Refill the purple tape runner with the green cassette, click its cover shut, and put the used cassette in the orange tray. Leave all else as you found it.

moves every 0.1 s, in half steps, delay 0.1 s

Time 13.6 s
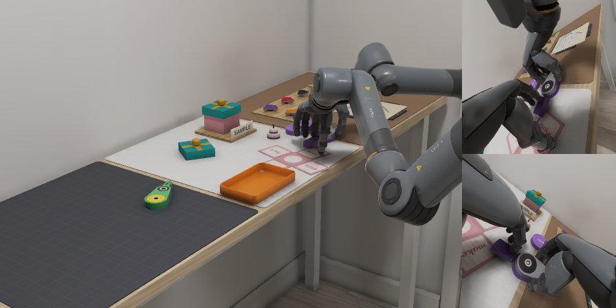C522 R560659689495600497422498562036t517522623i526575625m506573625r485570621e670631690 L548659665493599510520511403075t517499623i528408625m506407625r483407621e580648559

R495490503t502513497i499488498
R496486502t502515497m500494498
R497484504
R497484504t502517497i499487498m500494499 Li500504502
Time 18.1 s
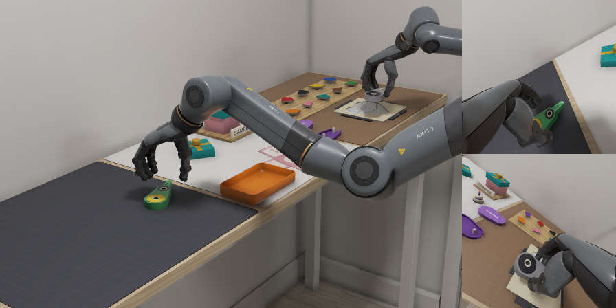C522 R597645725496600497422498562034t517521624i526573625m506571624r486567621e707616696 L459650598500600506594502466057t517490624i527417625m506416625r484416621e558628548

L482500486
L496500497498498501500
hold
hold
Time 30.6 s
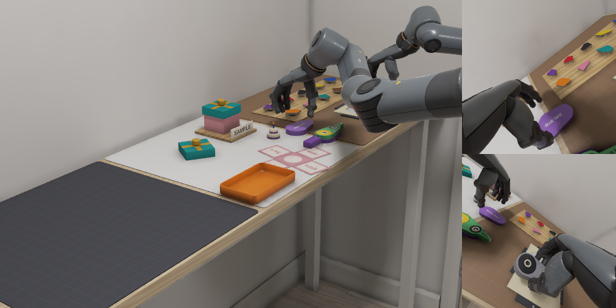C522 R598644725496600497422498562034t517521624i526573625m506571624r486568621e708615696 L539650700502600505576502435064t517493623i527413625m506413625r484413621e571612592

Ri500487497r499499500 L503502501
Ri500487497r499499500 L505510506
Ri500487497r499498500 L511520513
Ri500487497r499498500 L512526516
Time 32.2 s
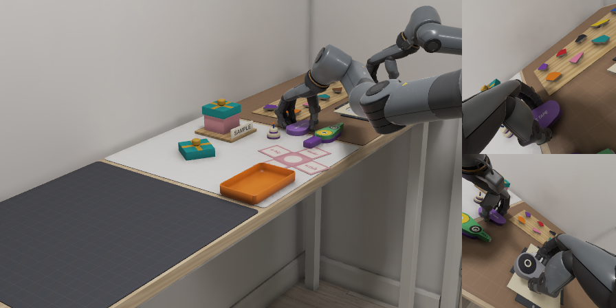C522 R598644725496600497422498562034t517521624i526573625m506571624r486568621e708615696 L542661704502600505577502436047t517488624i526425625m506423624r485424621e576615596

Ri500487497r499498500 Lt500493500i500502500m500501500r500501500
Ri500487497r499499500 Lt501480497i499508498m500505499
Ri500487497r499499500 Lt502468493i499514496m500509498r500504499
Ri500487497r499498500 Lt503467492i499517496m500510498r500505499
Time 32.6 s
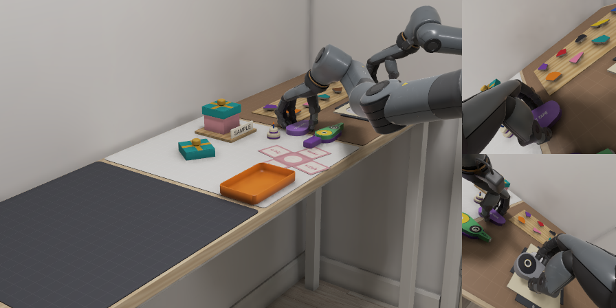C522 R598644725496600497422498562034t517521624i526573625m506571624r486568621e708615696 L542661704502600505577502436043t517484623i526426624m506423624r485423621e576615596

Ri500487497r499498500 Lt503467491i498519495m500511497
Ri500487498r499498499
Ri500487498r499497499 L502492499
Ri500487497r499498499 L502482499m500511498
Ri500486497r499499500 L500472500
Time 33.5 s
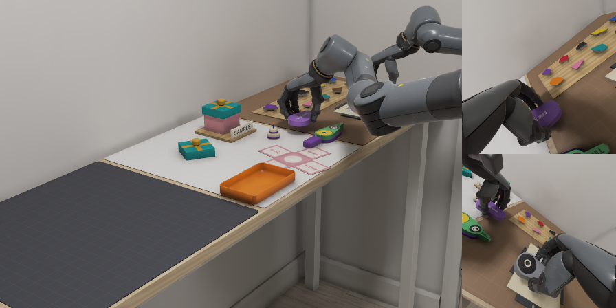C522 R598644725496600497422498562034t517521624i526573625m506571624r486568621e708615696 L545652699496600509577508437043t517484623i526427624m506424625r485423621e570617589

Ri500487497r499498500 L547478428515494517500t502471494i499516497m500509498e469548424
Ri500487497r499498499 L541484438512496516500t503468492i499518496m500510498
Ri500487497r499497499 L532490456508498512500t503466491i499519495m500510497r500505499
Ri500487497r499498499 L519496475504498507500
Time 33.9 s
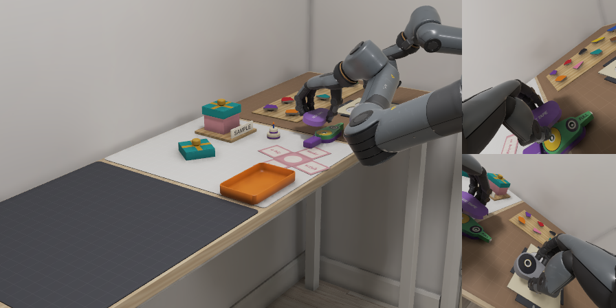C522 R598644725496600497422498562034t517521624i526573625m506571624r486568621e708615696 L553648687484597518577523441043t517484624i526427625m506424625r485423621e565625575

Ri500487497r499499500
Ri500487497r499499500 L501500497t502469493i499517496m500509498
Ri500487497r499499500 Lt502476495i499513497m500507498r500503500
Ri500487497r499498500
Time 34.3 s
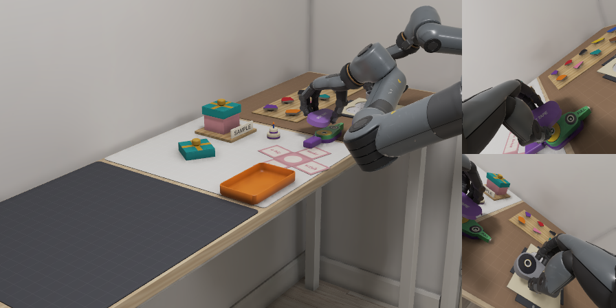C522 R598644725496600497422498562034t517521624i526573625m506571624r486568621e708615696 L554648686483597518577524441043t517485624i526427625m506424624r485424621e565626575

Ri500487497r499498500 L500500500
Ri500487497r499498500
Ri500487497r499498499
Ri500487497r499497499
Ri500487497m500495499r499498499
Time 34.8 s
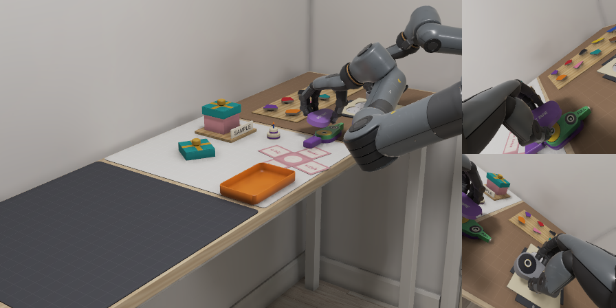C522 R598644725496600497422498562034t517521624i526573625m506571624r486568621e708615696 L554648686483597518577524441043t517485624i526427625m506424624r485423621e565626575

Ri500487497r499498500 L502500499
Ri500487498r499499500 L514506502505500506500
Ri500487497r499498500 L527514505508500512500
Ri500487497r499498499 L534522506510500515500
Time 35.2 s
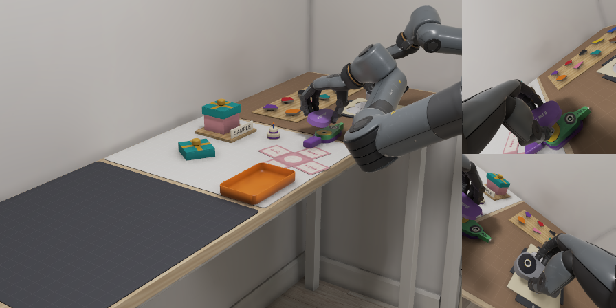C522 R598644725496600497422498562035t517522624i526574625m506571625r486568621e708615696 L556649686480596520576528442043t517485624i526427625m506424624r485423621e566627575

Ri500486497m500494498r499497499 L532528507508500516500
Ri500486497r499498499 L520528504504500509500
Ri500486497r498498500 L505522502
Ri500486497r498499500 L491514504
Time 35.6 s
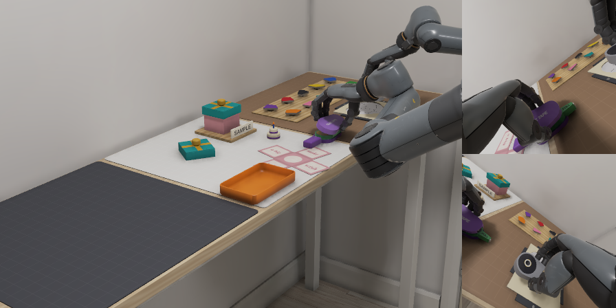C522 R598644725496600497422498562034t517521624i526574625m506571625r486568621e708615696 L561654687472593524573537443043t517485624i526427625m506424624r485423621e569630575

Ri500486497r498499500 L487506509499500498500
Ri500486497r499498500 L487504511493500490500
Ri500486497r499498500 L489506510485502478500e497482517
Ri500486497r499498500 L490504507481502474500
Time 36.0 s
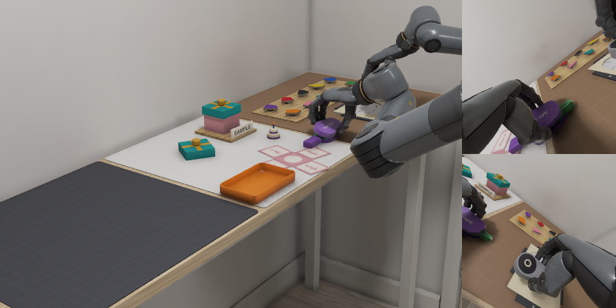C522 R598644725496600497422498562034t517521624i526574625m506571625r486568621e708615696 L559656689477595521575531442043t517485624i526427625m506424624r485423621e569628577

Ri500486497r499497499 L491504504480502472500t502474495i499514497r500504499
Ri500486497r499497499 L494504505480502472500t503471493i499516496m500509498r500505499
Ri500486497r499497499 L494506505481502474500t502472494i499515497
Ri500486497r499498500 L496506502488502484500t502474494i499514497m500508498r500504499
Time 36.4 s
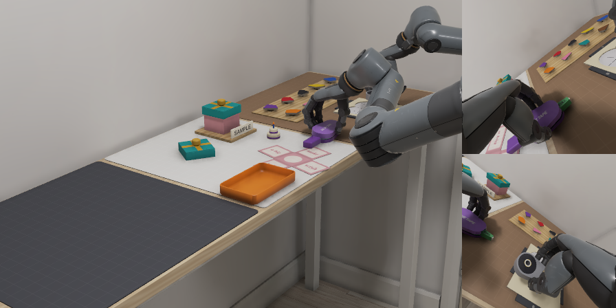C522 R598644725496600497422498562034t517521624i526574625m506571625r486568621e708615696 L558657690498600506578506438043t517485624i526427624m506424624r485424621e570624583

Ri500486497r499498500 Lt503471493i499515496
Ri500487497r499498500 Lt503468492i499517496m500509498r500505499
Ri500487497r499497499 Lt503466491i499518496m500510498
Ri500486497r499497499 L502508499
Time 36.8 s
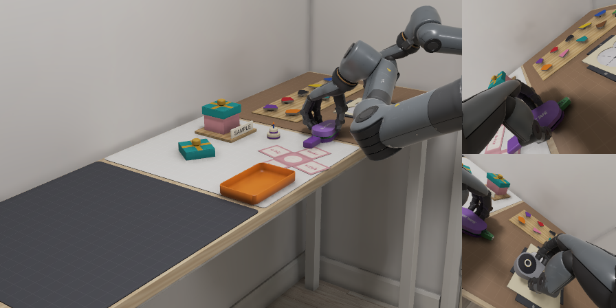C522 R598644725496600497422498562034t517521624i526574625m506571625r486568621e708615696 L558657690503600503578500437043t517485624i526427624m506424624r485424621e570624583

Ri500487497r499497499 L500500500
Ri500487497r499498500 L500490500
Ri500487497r499498500 L500478500
Ri500487497r499498500 L499468498501498502500t502473494i499514496m500508498r500503500
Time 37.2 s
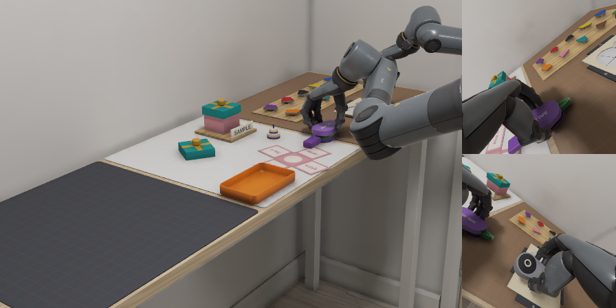C522 R598644725496600497422498562034t517521624i526574625m506571624r486568621e708615696 L558655690503600503578499437042t517484624i526427625m506424624r485424621e569623584

Ri500487497r499497499 L496470491506498508500t502476495i499513497m500507499
Ri500487497r499497499 L494476487512498514500
Ri500487498r499497499 L490484485513498518500
Ri500487498r499498500 L490486485513498518500e484506472
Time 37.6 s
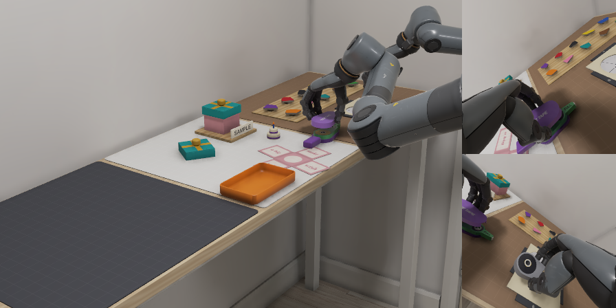C522 R598644725496600497422498562034t517521624i526574625m506571624r486568621e708615696 L556649688495600508578509439043t517485624i526427625m506424625r485423621e567624580

Ri500487497r499498500 L492490488510500515500
Ri500486497r499498500 L496494491508500512500
Ri500486497r499497499 L495496494
Ri500487497r499497499 L498498496501500502500
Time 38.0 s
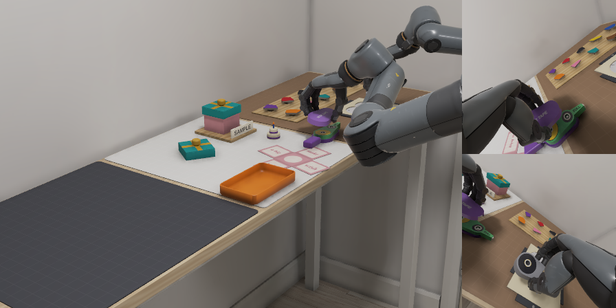C522 R598644725496600497422498562034t517521624i526573625m506571625r486568621e708615696 L555647686485598516577521440043t517485624i526427625m506424625r485423621e565625576

Ri500487497r499497499
Ri500487497r499498499 L500500500
Ri500487497r499498500
Ri500487497r499498500
Ri500487497r499498500 L500500500
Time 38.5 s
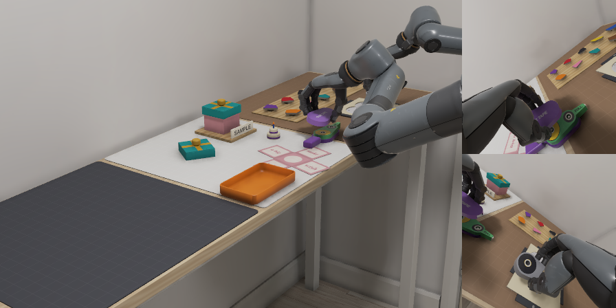C522 R598644725496600497422498562034t517521624i526574625m506571625r486568621e708615696 L554647686485598515577522440043t517485624i526427625m506424625r485423621e565625576

Ri500487497r499497499
Ri500487497r499497499 L500500500501500502500
Ri500487497r499497499
Ri500487497r499498499
Ri500487497r499498500 L502500499500498500500
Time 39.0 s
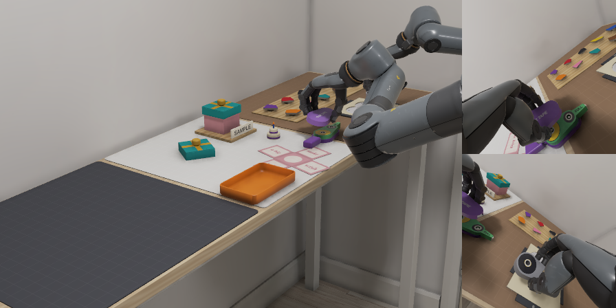C522 R598644725496600497422498562034t517521624i526574625m506571624r486568621e708615696 L554647686484597516577522440043t517485624i526427625m506424625r485423621e565625576

Ri500487497r499498500 L512508503503496505500
Ri500487497r499498500 L524516508506492513500
Ri500487498r499497499 L529524510507490514500
Ri500487498r499497499 L529528508507492514500
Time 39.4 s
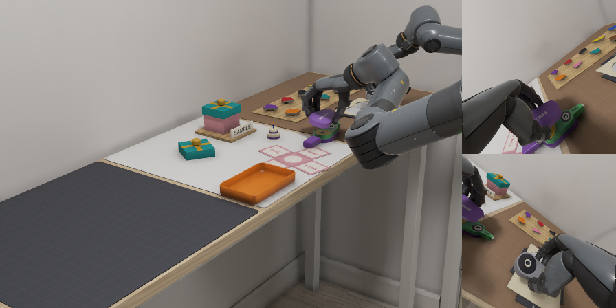C522 R598644725496600497422498562034t517521624i526574625m506571624r486568621e708615696 L557650687478596518578529444043t517485624i526427625m506424625r485423621e568627578

Ri500487497r499497499 L518528505504496509500
Ri500486497r499498500 L505524502502498504500
Ri500486497r499498500 L491514504
Ri500487497m500495499r499498500 L487504509499500498500
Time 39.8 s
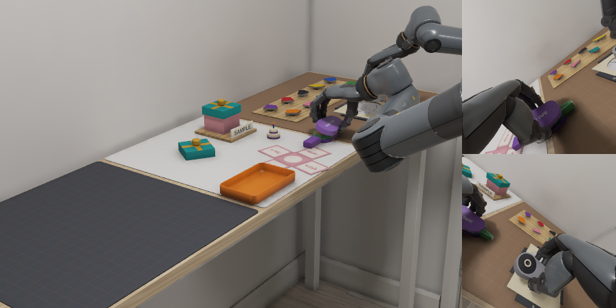C522 R598644725496600497422498562034t517521624i526573625m506571624r486568621e708615696 L560655689472594519578534447043t517485624i526427625m506424625r485423621e570629579

Ri500487497r499497499 L485502510494500487500
Ri500487497r499497499 L488504508487502478500
Ri500487497r499497499 L490506507482502473500e498480519
Ri500487497r499498499 L492506506481502471500
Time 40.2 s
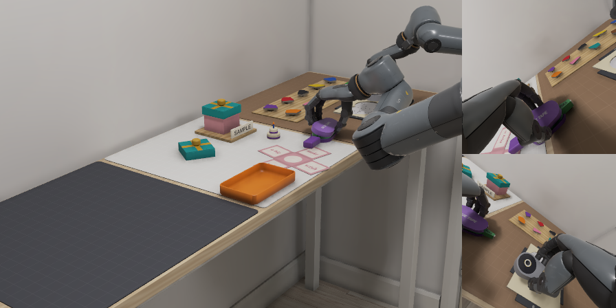C522 R598644725496600497422498562034t517521624i526574625m506571625r486568621e708615696 L557656690483598513581522445043t517485624i526427625m506424625r485423621e570626582

Ri500487497r499498499 L491504504481502471500t501474495i499514497m500508498r500504499
Ri500487497r499498500 L493504504482502473500t502471493i499516496m500509497
Ri500487497r499498500 L496502502489500483500t501474495i499514497m500508498
Ri500487497r499498500 Lt501476495i499513497
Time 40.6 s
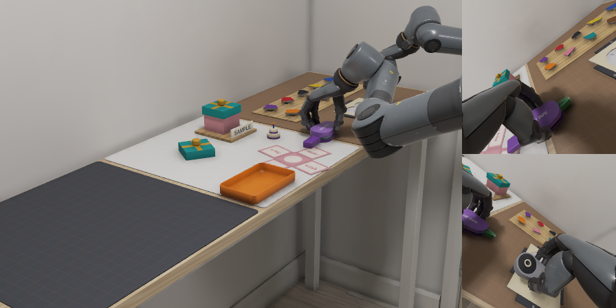C522 R598644725496600497422498562034t517521624i526574625m506571625r486568621e708615696 L556658691503600500582497443043t517485624i526427625m506424624r485424621e572622587

Ri500487497r499497499
Ri500487497r499497499 Lr500503500
Ri500487497r499497499 Lt502472494i499515497m500509498r500504500
Ri500487497r499498500 L500508500t503466491i499518496m500510497
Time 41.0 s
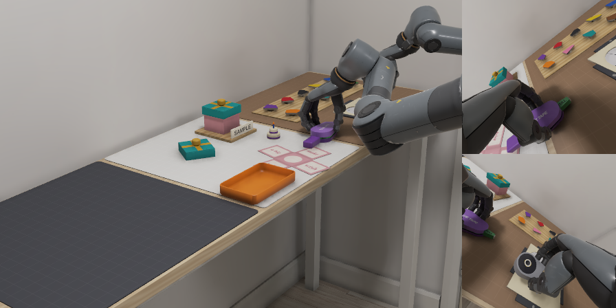C522 R598644725496600497422498562034t517521624i526574625m506571625r486568621e708615696 L556658691504600500582497443043t517485624i526427625m506424625r485423621e572622587

Ri500487497r499498500 L500514500t503465490m500511497r500505499
Ri500487497r499498500 L500516500i499518495r500506499
Ri500487497r499497499 L502520499t504461488i499521494m500512497
Ri500487497r499497499 L500520500t504457485i498523493m500513496r500506499
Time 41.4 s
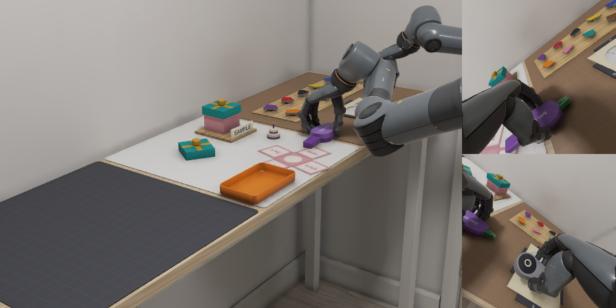C522 R598644725495600498422498562034t517521624i526574625m506571625r486568621e708615696 L557659691503600501582498443042t517484624i526427624m506425624r485424621e572623586

Ri500487497r499497499 L500520500t505453482i498525492m500514496r500507499
Ri500487497r499498499
Ri500487497r499498499
Ri500487497r499498500 L499516498t504463489i499519495m500511497r500505499
Ri500487497r499498500 L499508498t501487498i500507499m500504499r500502500
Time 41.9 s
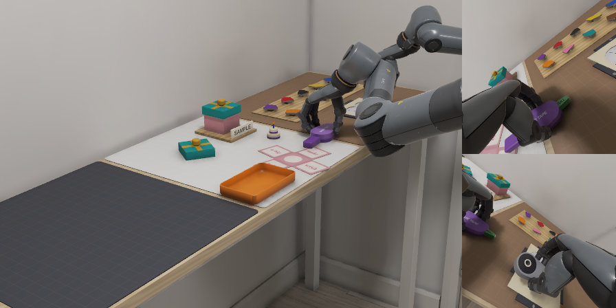C522 R598644724495600498422498562034t517521624i526574625m506571625r486568621e708615696 L557659691503600501582498443042t517484624i526428624m506425624r485424621e572623586

Ri500487497r499498500 L500500500t500501500i500499500m500499500r500499500
Ri500487497r499497499 L500500500t500501500i500499500m500499500r500499500
Ri500487497r499497499 Lt500501500i500498500m500498500r500498500
Ri500487497r499497499 Lt500501500i500498500m500498500r500497500
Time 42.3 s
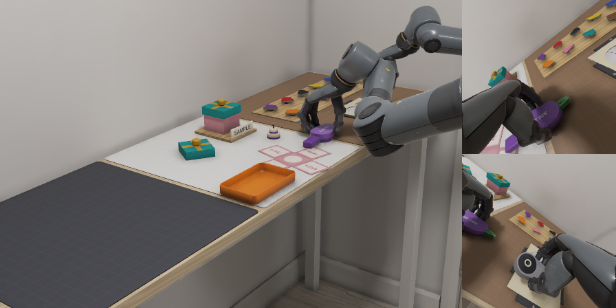C522 R598644725496600497422498562034t517521624i526574625m506571625r486568621e708615696 L556659691504600500582497443046t517487624i526426625m506423624r485423621e572623587

Ri500487497r499498500 L502498499t500505500i501494500m500494500r499494500
Ri500487497r499498500 L500492500t500506500i501491500m500492500r499493500
Rt501522494i500487497r499498500 L500484500t500503500i501493500m500494500r500496500
Ri500487497r499497499 L499474498m500499500r500499500
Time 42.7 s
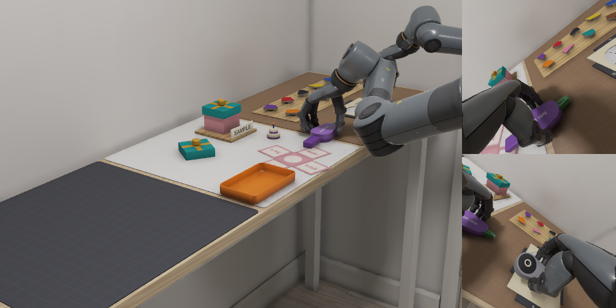C522 R598644725496600497422498562034t517521624i526574625m506571625r486568621e708615696 L557658691504600500582497443058t517492624i527419625m506416624r484416621e572622587

R497500495i500487497m500494498r499497499 L497468495t500501500i500497500m500498500r500498500
R481500476i500487497r499497499 L485464469500498500500t500502500i500496500r500497500
R464500453i500487498r499497499 L470460443e465502455
R447500432t503521495i500487498r499497499 L458464418500496500500e459508435
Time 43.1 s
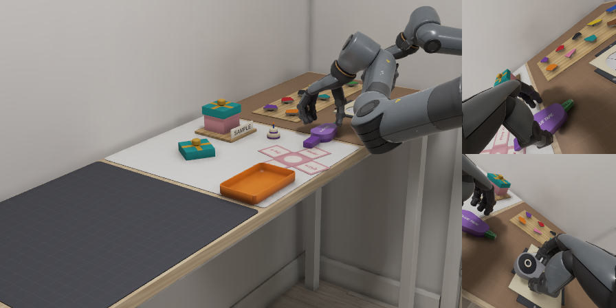C522 R596644722495600497422498562034t516521624i526573624m506571625r486568621e704617696 L555651687504600500583497444062t517493624i527414625m506414624r484414621e568622582

R437500417i500487498r499498499 L452470407500494500500e463514425
R434500410i500487497r499498500 L451474404500494500500e468516420
R432500411i500487497r499498500 L451474404500494500500e470512421
R433500413i500487497r499498500 L451472404500494500500
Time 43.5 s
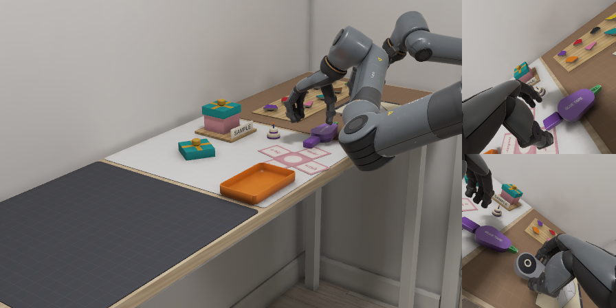C522 R582644704496600498422498562034t517521624i526574625m506571625r486568621e689622697 L545644667503600501585498447064t517493624i527413625m506414624r484413621e560625565

R433500413i500487497r499497499 L451472404500496500500
R432500411i500487497r499497499 L451472404500496500500
R434502410i500487497r499498499 L451474404500494500500
R435502412t502522494i500487497r499498500 L452474406500494500500
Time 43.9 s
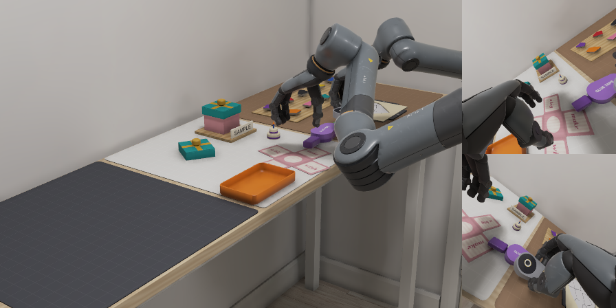C522 R567645685496600498422498562034t517521624i526573625m506571624r486568621e671627693 L534638647503600502587499450064t517493624i527413625m506414624r484413621e557627548

R433500413i500487498r499498500e414504471 L452474406499494498500
R433500413i500487498r499498500e415498468 L452474406499494498500
R432500411i500487498r499498499e416496461 L452472406500494500500e502486423
R434502410i500486497r499497499e420494455 L453472405500494500500
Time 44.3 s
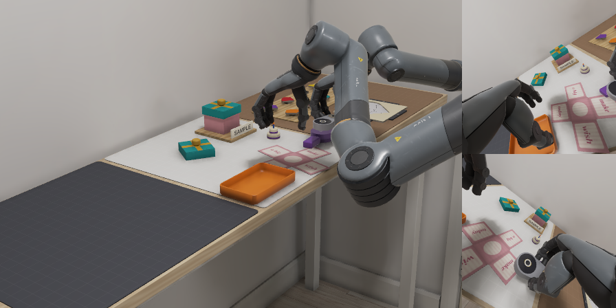C522 R553645666497600498422498562034t517522624i526574625m506571625r486568621e652627686 L524632626503600503589498454064t517493624i527413625m506414624r484413621e557625531

R434500410i500486497r499497499e420490450 L453472405500494500500
R435502412i500486497r499498500e424488444 L452474406500494500500
R433500413i500486497r499498500e425484439 L452474406500494500500
R432500411i500486497r499498500e429474437 L452472406501494502500
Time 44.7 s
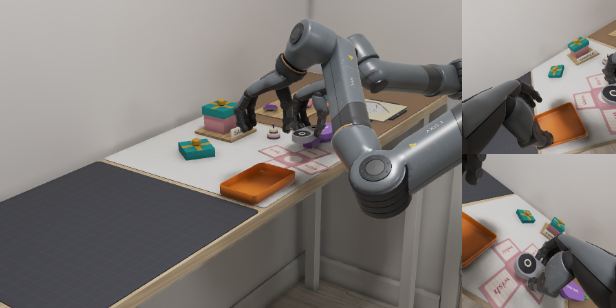C522 R538645647497600498422499562034t517522624i526574625m506571625r486568621e634624673 L513626606503600504591499458064t517493624i527413625m506414624r484413621e560623517

R434500410i500486497r499497499e432456442 L452474406501496502500
R435500412t501521495i500486497r499497499e435452436 L452472406500494500500
R433500413i500486497r499497499e442460422 L453472405500494500500
R435502414498498501500i500486497r499498500e445462411 L454474407500494500500
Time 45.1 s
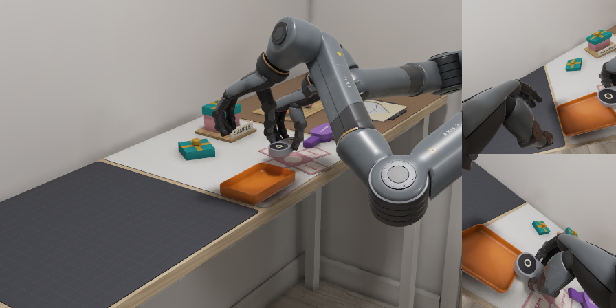C522 R524645627497600499422498563034t517522624i526574625m506571625r486568621e620614658 L503620585502600505592500461064t517493624i527413625m506414624r484413621e565620506

R439502416i500487497r499498500e452446416 L455476413500494500500
R448502430i500487497r499498500e460438426 L461478425
R460500450i500487497r499497499e472446438 L472484443500496500500
R478498473i500487497r499497499e484464463 L485490469
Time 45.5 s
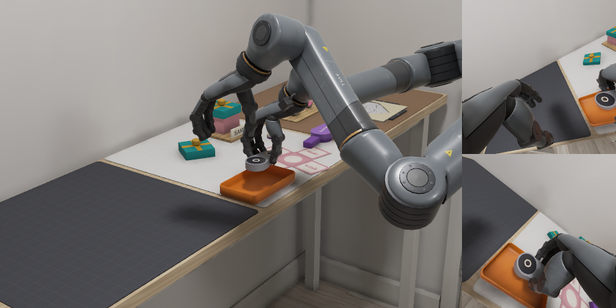C522 R512646611497600499422498562034t516521624i526573625m506571625r486568621e612603641 L494616567502600505593500464064t517493624i527413625m506414624r484413621e567618500

R491498491498500501500t503522494i500487497r499497499e491480487 L496496493
Ri500487497r499498499e496492500
Ri500487498r499498500 L501500502
Ri500487498r499498500
